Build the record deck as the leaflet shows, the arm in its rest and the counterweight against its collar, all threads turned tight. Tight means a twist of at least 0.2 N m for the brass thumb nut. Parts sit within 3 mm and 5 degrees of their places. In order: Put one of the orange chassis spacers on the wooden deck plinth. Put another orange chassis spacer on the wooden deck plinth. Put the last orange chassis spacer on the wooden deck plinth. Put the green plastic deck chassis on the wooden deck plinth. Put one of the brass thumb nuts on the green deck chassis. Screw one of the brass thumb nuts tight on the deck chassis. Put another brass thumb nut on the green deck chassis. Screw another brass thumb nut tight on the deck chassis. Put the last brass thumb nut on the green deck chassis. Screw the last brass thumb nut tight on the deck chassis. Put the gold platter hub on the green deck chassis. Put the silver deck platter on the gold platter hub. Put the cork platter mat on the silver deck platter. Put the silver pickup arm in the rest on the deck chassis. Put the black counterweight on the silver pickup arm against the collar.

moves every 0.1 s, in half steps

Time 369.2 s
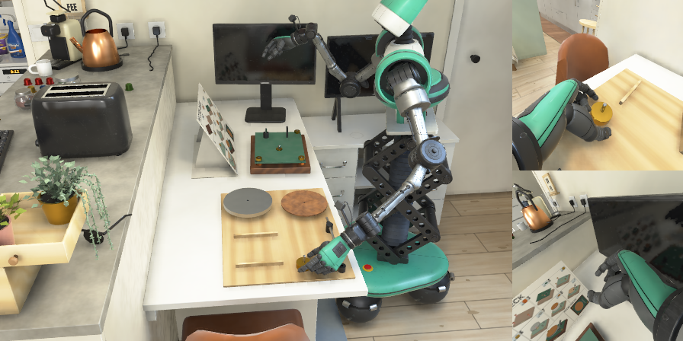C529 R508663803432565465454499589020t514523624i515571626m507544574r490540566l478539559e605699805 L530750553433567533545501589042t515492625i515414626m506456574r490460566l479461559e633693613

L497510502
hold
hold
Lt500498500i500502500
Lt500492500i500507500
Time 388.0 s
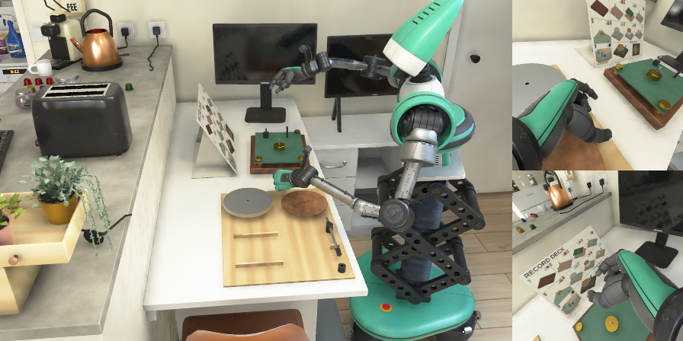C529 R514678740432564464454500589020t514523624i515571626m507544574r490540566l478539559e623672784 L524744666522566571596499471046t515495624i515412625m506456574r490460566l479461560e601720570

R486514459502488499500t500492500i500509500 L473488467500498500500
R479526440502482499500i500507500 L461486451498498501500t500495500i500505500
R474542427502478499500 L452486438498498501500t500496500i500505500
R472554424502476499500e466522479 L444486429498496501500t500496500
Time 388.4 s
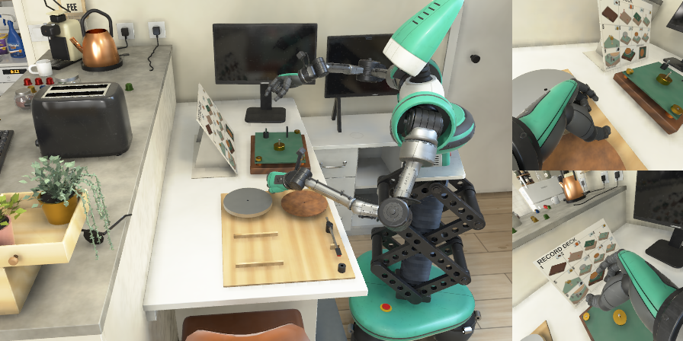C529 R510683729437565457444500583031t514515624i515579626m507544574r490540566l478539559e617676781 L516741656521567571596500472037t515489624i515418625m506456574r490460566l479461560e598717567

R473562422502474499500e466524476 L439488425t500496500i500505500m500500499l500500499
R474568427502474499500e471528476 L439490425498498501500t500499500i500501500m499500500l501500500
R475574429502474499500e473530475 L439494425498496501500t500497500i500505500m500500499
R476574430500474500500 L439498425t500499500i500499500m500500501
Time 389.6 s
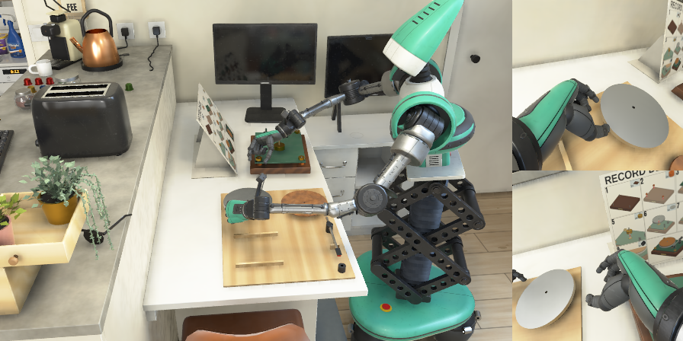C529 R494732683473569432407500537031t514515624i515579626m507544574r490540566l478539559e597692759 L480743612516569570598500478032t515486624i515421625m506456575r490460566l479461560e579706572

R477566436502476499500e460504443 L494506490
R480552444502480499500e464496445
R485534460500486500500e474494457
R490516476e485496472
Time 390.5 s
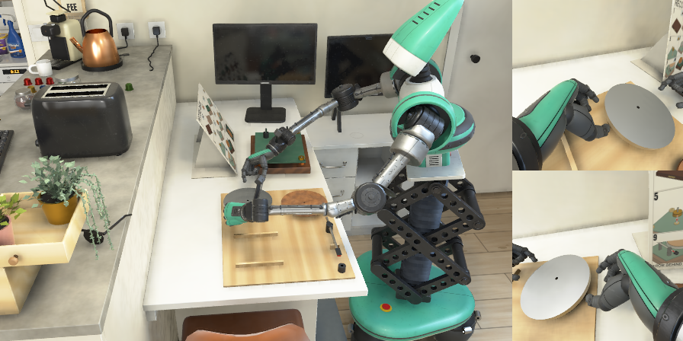C529 R489744670485569430402500521031t514515624i515579626m507544574r490540566l478539559e588691746 L479744611515570570598500478032t515486624i515421625m506456575r490460566l479461560e578706572

R502518492 L505516504
R500528486 L507526507
R500530481 L507530512
R498528482 L508528516
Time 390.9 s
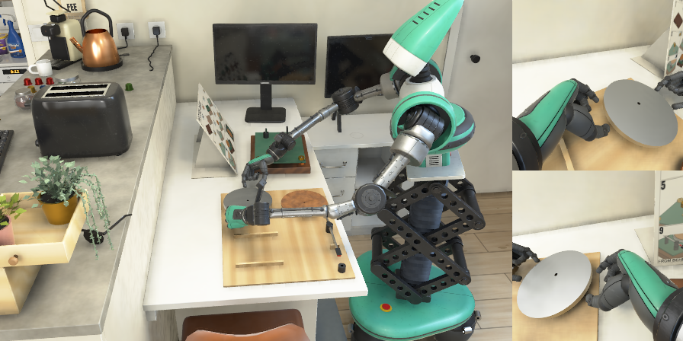C529 R490750667485569430402500521031t514515624i515579626m507544574r490540566l478539559e588694742 L480749613515570570598500478032t515486624i515421625m506456575r490460566l479461560e579708573

R497522480 L506522517
R497514483 L504514518
R498506485 L503506517
R497502488 L503500512
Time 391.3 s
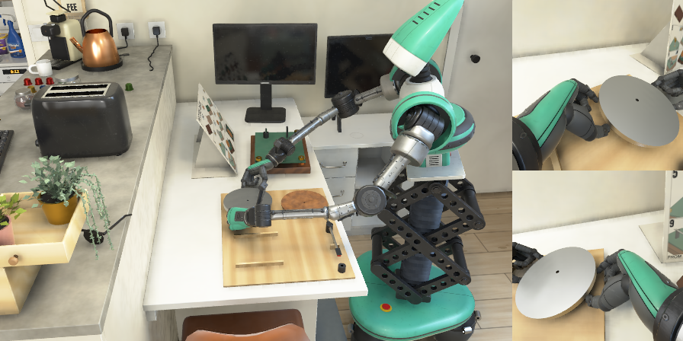C529 R489753664485569430402500521032t514514624i515579626m507544574r490540566l478539559e587696738 L481752616515570570598500479033t515486624i515420625m506456575r490460566l479461560e580710575

R499502487t501500500 L503500512
R499500487500500500500 L502498511i501501500
R499496487 L502494511
R500486486t503501501 L502486511t502499500i502502500
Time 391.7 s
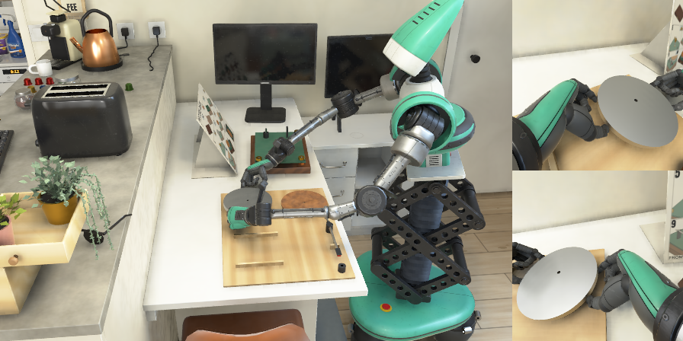C529 R489753664485570430402501521033t513513624i514579626m507544574r490540566l478539559e587695738 L481752617515570570598500479034t514486624i514419625m506456575r490460566l479461560e580710575

R500474486t504502501i501500500 L503474512
R500460486t506502501 L505460511t504499501i503503501
R500448486t508503500i502499499 L505450511
R502452487t509503500i502499500e493480507 L504454510t505496500i502505500m500500499
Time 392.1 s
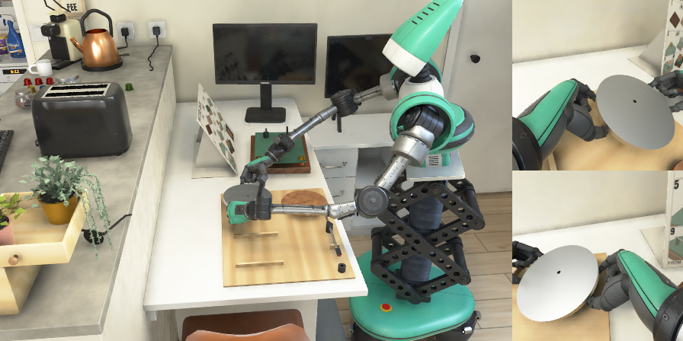C529 R488747662485570430402500521034t510513624i514580625m507544574r490540566l478539559e587694739 L481746618515570569598500479035t511487624i514418626m506456575r490460566l479461560e581709572

R501460490t507504500i502496500 L503464508t504490499i501510499m500500497r500500498l500500498
R500474493t506508500i501491500m500500498r500500498l501500499 L501478506t505483498i502517498r500500497l500500497
Rt505512499i501487499m500500497r500500497l501500497 Lt504481497i502518497m500500497
Rt505512499 Lt504490499i502511499m500500497r500500497l501500497
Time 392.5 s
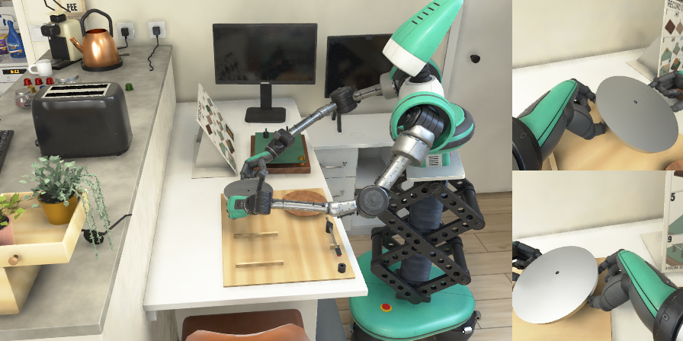C529 R488743662485570430402500521028t511517624i515575625m507544572r490540565l479539558e586692740 L481742618515570570598500479018t513476623i515430624m506456572r490460563l479461557e581708571

Rt504507499i501496499m500500497r500500497 Lt503500500i501501500m500500497r500500497
Rt504501500i500502500m500500497r500500497l500500498 L504492507t503507501i500494501m500500497l501499498
R502484496t504498501i500504501m500500497l500500498 L505486509t503508501i500493501m500500497r500499497l500499498
R504474500t505497501r500501498l500501498 L505478511t503507501i500494501r500499499
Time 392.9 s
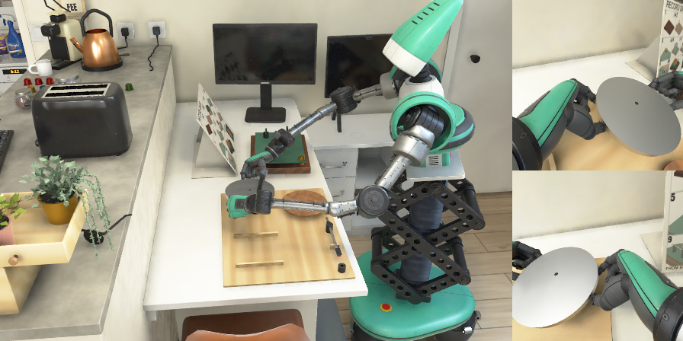C529 R488743662485570430402500521024t510520623i515574625m507544569r490540561l479539555e586692740 L481741619515570570598500479021t512478623i515428625m506456568r490460561l479460554e581708571

R507458512t505497501i500503500r500501500l500501500 L508462521t503505501i500496501m500499500r500499500l499500500
R512444523m500500501r500501501l500500501 L514448534i500497500m500500502r500499502l500500502
R516436537500498500500t506498501i501502500m500500502r500500502l500499502 L519440549503498501500t504502501m500500503
R522436550m500500503r500500502l501499502 L523438561t504502501i500498500m500501503r500500502l501500502
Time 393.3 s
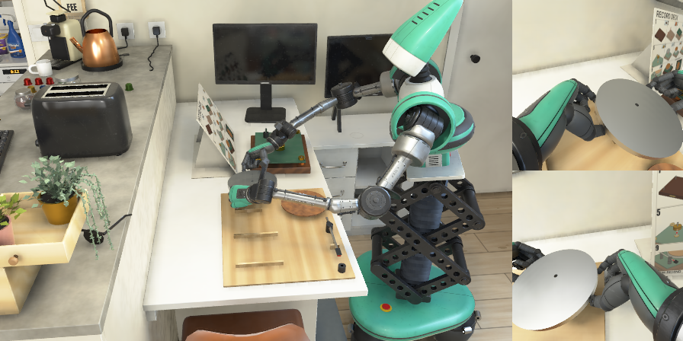C529 R490734667485570430402500521029t509516624i514577625m507544569r490541562l478540556e588688748 L483733624515570570598500479028t511483624i515423625m506456569r490459561l479460555e582708569

R523440561501498502500r500500502e523464564 L525444571m500500503r500501502l500501502
R527446566t506500500m500500502l500500502e528464565 L527452578
R528454572r500500501 L530458583503500501500r500500502l500500502
R529460574500498500500t506500500m500500502r500500501l500500501 L532464586t505500500m500500501
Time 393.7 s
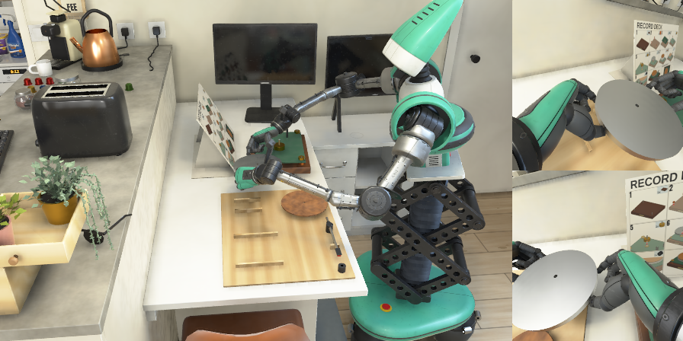C529 R495725680485571431402499521031t509515624i515578625m507544571r490541563l479539557e594682761 L488724637514569571598501479030t510485624i514422625m506456571r490460563l478461557e583708569

R530466575502498499500 L533470588e495504510
R531470577 L533472588503498501500
R531476577 L533478588m500500501
R529478578500498500500e549476545 L533480588
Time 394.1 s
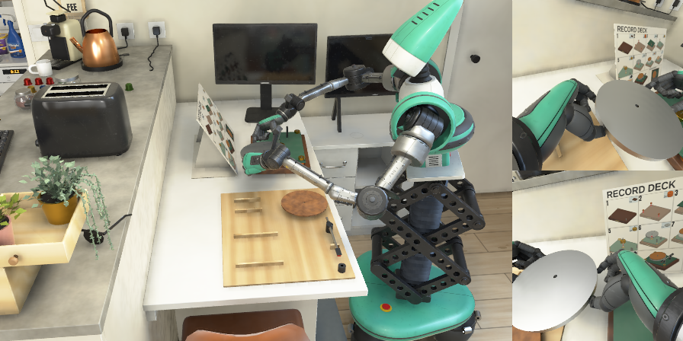C529 R502720699485572432402499520031t509515624i515578625m507544573r490541564l479539558e604678772 L495720657514568572598501480030t510485624i514422625m506456572r490459564l479460558e581710573

R531482580r500500501e550478539 L534484589503500501500
R531486580e553484536 L534488589
R531490580500500500500l500500501e553488533 L534492589503498501500
R531492580 L534496589
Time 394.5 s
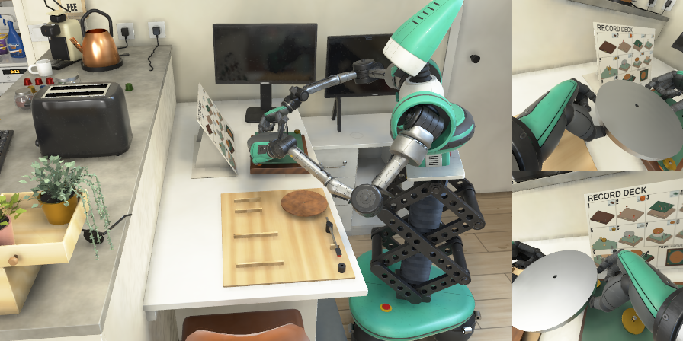C529 R508718717486572432402499520032t509515624i515578625m507544573r490541565l479539558e615674780 L502718674514568572598501480030t511485624i514422625m506456573r490459564l479460558e579713580

R529496581500498500500 L532498590
R529500578 L532500590
R529506578500498500500 L534508589503500501500
R528510576 L535514587
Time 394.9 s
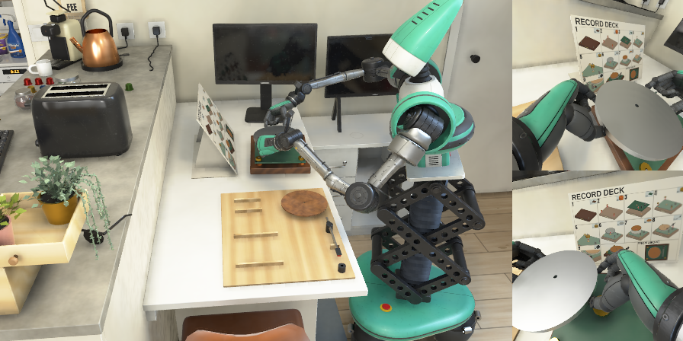C529 R514720735486572433402499519032t509514624i515578625m507544573r490541565l479539559e626675785 L508720692514567573598501481030t511485624i514422625m506456573r490459564l479460558e578717591

R526518573503500501500 L533520583
R525524567 L529526578503498501500
R522530555 L527532566
R516530542 L522532550
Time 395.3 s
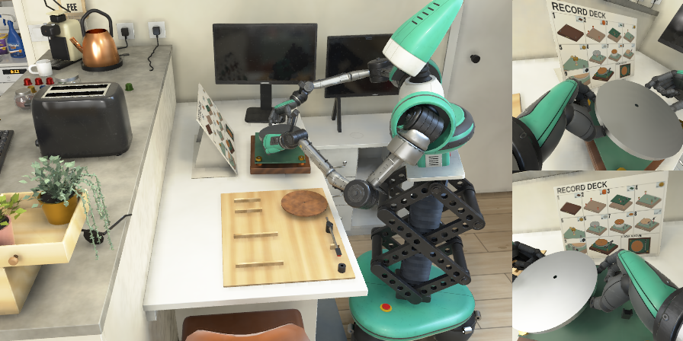C529 R520726750486574434402498519032t509514624i515578625m507544573r490541565l479539559e633676786 L513727707513566574598501481031t511485624i514422625m506456573r490459564l479460558e580720602

R509522523 L514522534
R505512509 L510512520501500502500
L506502510
R501496494
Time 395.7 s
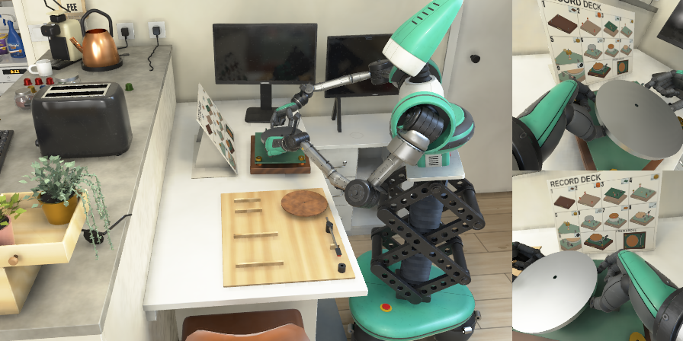C529 R521730754486574434402498519032t508514624i515578625m507544573r490541565l479539559e634678786 L515732711513566574598501481031t511485624i514422625m506456573r490459564l479460558e582722604

hold
hold
L500494504501502502500
R499492494501504502500 L496494505502504503500
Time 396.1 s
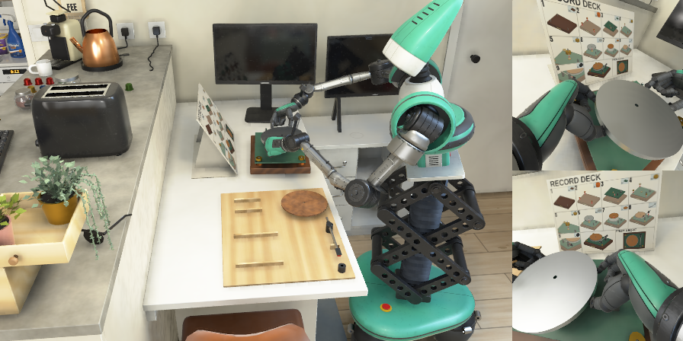C529 R521730755486574434402498519032t508514624i515578625m507544573r490541565l479539559e634678786 L515732712513566574598502480031t511485624i514422625m506456573r490459564l479460558e582722604

R500494496500506504500 L491494508503506505500
R499494498500508504500 L488494512503508505500
R499494498500510504500e505486504 L487494513503510505500
R498492497500510504500 L486492511503510505500
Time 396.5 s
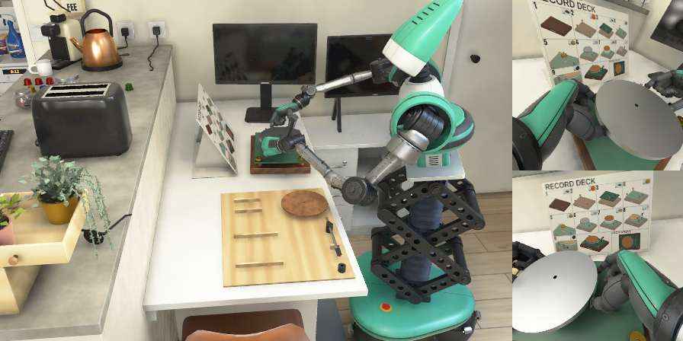C529 R521731756479574436403495525032t508514624i515578625m507544573r490541565l479539559e635677787 L512732713516565574597505474031t511485624i514422625m506456573r490459564l479460558e579720605

R500492496500508504500 L489492509503508505500
R501492494499506503500 L494492509
L499492506501502502500
hold
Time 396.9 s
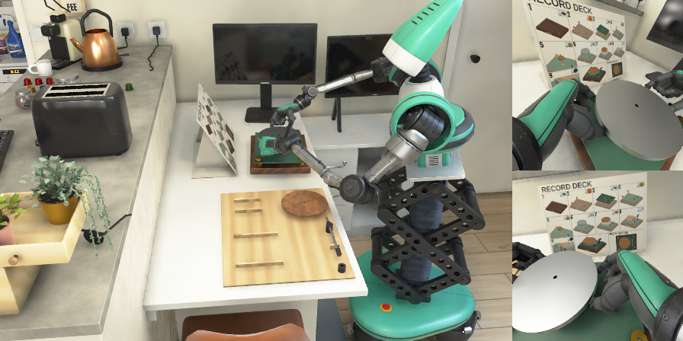C529 R521731756476574437404493528032t508514624i515578625m507544573r490541565l479539559e636676787 L510732714517565574596507472031t511485624i514422625m506456573r490459564l479460558e577718605

hold
hold
R499496494501500502500 L503496505
R499500494 L503500505
R500506496 L503504505
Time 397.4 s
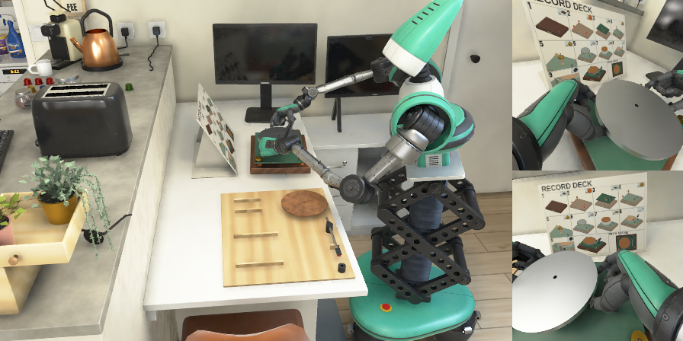C529 R520732756475574437404492528032t508514624i515578625m507544573r490541565l479539559e636676787 L510733714517565574596507472031t511485624i514422625m506456573r490459564l479460558e577718605

R500508496 L503508505
R499506494 L503508505
R499502494 L503502505
R500498493 L503496505
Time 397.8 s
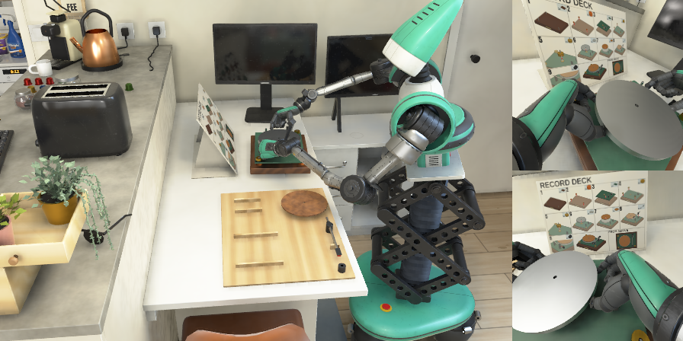C529 R520734756476574437404492528033t508514624i515578625m507544573r490541565l479539559e636677787 L510736714517565574596507472031t511485624i514422625m506456573r490459564l479460558e578719606

hold
hold
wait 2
R500496493 L504498502
R500502493 L504502502
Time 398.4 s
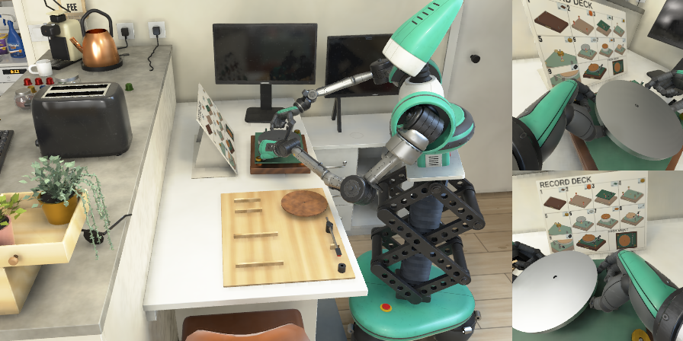C529 R520735756476574437404492528032t508514624i515578625m507544573r490541565l479539559e636677787 L510737714517565574596507472031t511485624i514422625m506456573r490459564l479460558e578719606

R499506494 L503506501
R499508494 L500506500
R501508494 L498504497501500502500
R502508496 L499502494
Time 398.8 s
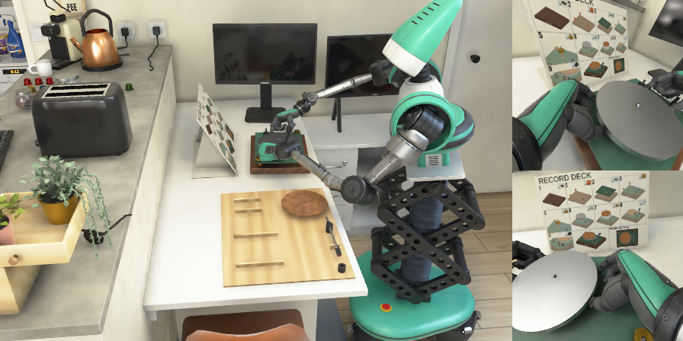C529 R520738756476574437404492528033t509514624i515578625m507544573r490541565l479539559e635679786 L509739713517565574596508471031t512485624i514422625m506456573r490459564l479460558e578719605

R504502502 L496498490
R507496507 L493496485
R508492509 L493494485
R507496507t504501501i500501500m500500501r500499501 L495496489
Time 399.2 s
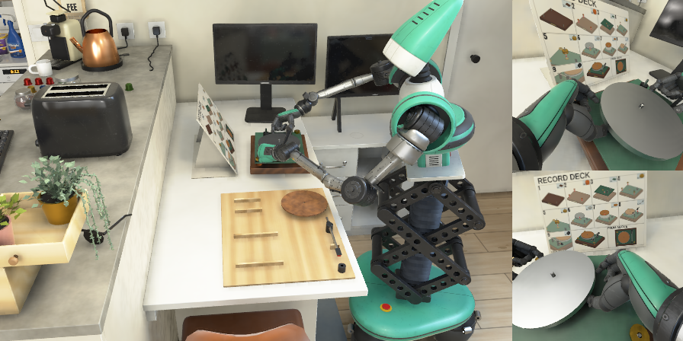C529 R522738757475574437404492528032t512514624i515578625m507544573r490541565l479539559e636679786 L508739711517565574595508472031t513485624i515422625m506456573r490459564l479460558e578719604

Rt504500501 Lt502501500i500499500m500500501r500501502l500500501
R501498502t504500500 L498498497t502501500
Rt504500500 Lm500500501
Lt502500501l500501501
R500496500 L501498497t502500501
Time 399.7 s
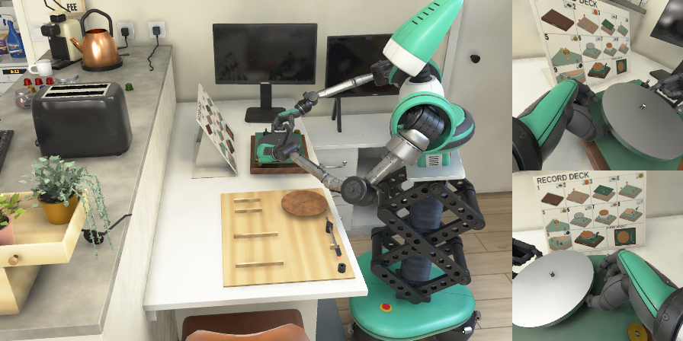C529 R522738758476574437404492528032t514514624i515579625m507544574r491540566l479539559e636679786 L508739710517565574596508472033t514486624i515421625m506456574r490460566l478461559e578719603

R503490505t504501500 L502494492
R509482511 L501488483t502499500
R517466516499502498500 L496474467500496500500t502499500e498494471
R523452514500502496500t500503500i500497500 L493462450499492498500
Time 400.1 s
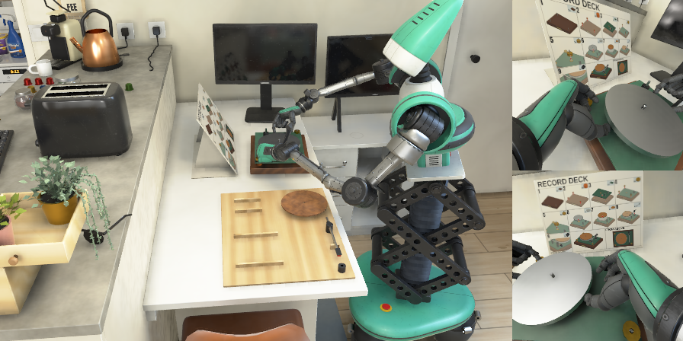C529 R523734760475574437404492529032t518515624i515579625m507544574r491540566l479539559e639677787 L507736706516565574596508473032t516486625i515421625m506456574r490460566l478461560e578718600

R523450495496504490500t498508500i500492500 L488456435501484497500t499500500
R518456475496506486500t498512500i500488500 L486458424501476497500
R511468453495510480500t498503500i500497500 L483456416501470497500
R508476436492512476500t500514497i501487497m500500498r500501498l500500499 L482454414501466497500
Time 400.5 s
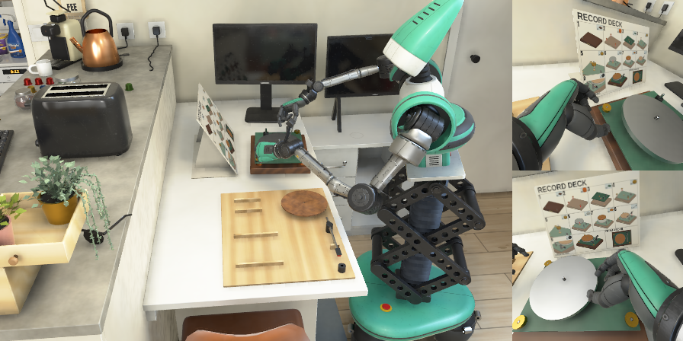C529 R527725755479574436406503533018t516524625i515569626m507544574r491540566l479539559e642671788 L504726691504565576599507489032t515485625i515421625m506456574r490460566l478461560e582719590

R507484423490514473500t499502500i499497500m500500501r499500500l500500501 L485450418501464497500
R508488418491516470500t500505499i500493499m499500500l501500500 L486444420501464497500
R507490413491518470500t501514496i502485496m500500498r500500498l501500499 L485442422501464497500
R506492411490518469500t500501500i500498500m500500501r500501500l501500500 L485442422501464497500
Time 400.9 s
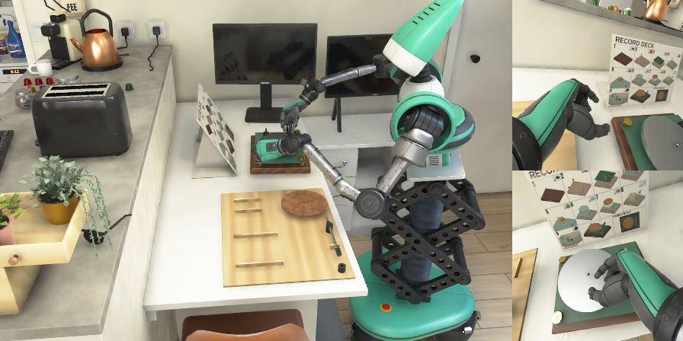C529 R529722738487573433413524543007t515531623i516561624m506544573r490540566l479539559e636671788 L500715674485564575599505515032t515485625i515421625m506456574r490460566l478461560e586720585

R507496409489518467500t499497501i499505501m500500501r500500501l500500501e445500487 L485442422501464497500
R509500408489518467500t499491503 L484442421501464497500
R509504408490518469500 L484446421500464496500e492488486
R509510408489518467500 L484454421500464496500e489488486
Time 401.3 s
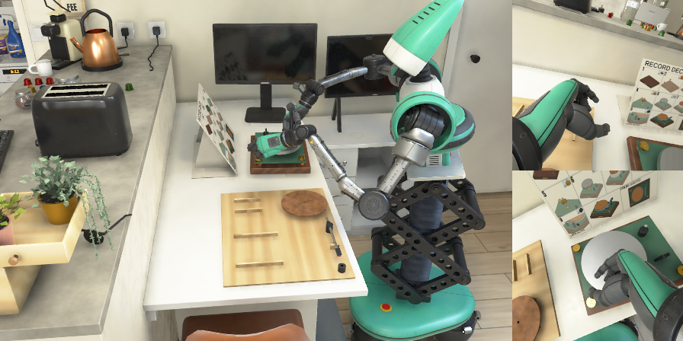C529 R530722718494569428428547551012t515528624i515565625m506544574r490540566l479539560e624672784 L496703657467564569591503540032t515485625i515421625m506456574r490460566l478461560e586719582

R507512409489518467500 L484462425501466497500
R507514409489518467500 L487472433501472497500
R508520410490518469500 L488484451501480497500
R508524410490518469500e435512456 L493492469499488498500
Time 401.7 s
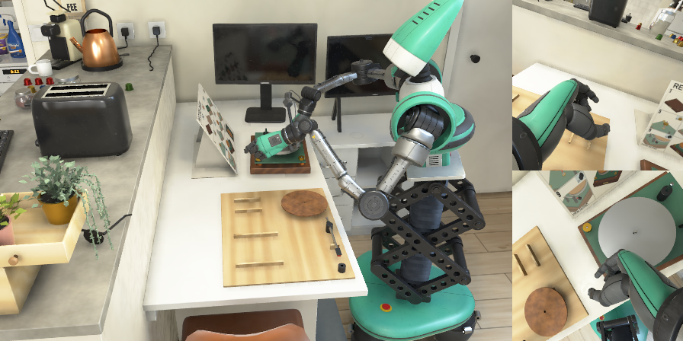C529 R532726698499564423449566555013t515527625i515566625m506544574r490540566l479539560e610676777 L492697642455564562581500558032t515485625i515421625m506456574r490460566l478461560e585717580

R507530413490518469500
R508536418489518467500 L501500497500498500500
R508546422489518467500 L500500500
R506550426490518469500
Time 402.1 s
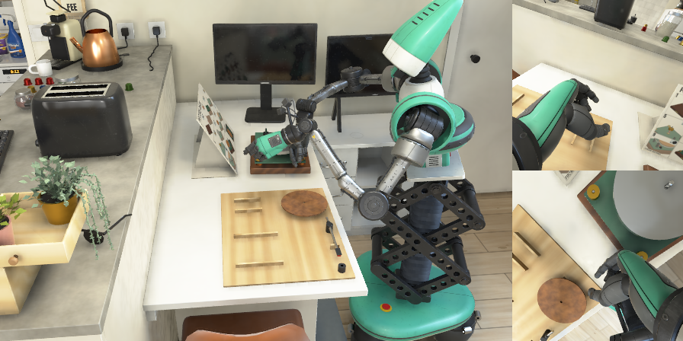C529 R533733680503557418474580554013t515527625i515566625m506544574r490540566l479539560e598680766 L492697641454565561580500560032t515485625i515421625m506456574r490460566l478461560e585717580

R506554437491516470500
R504554450491514475500
R503542467494510483500
R503526482495506489500e491508482
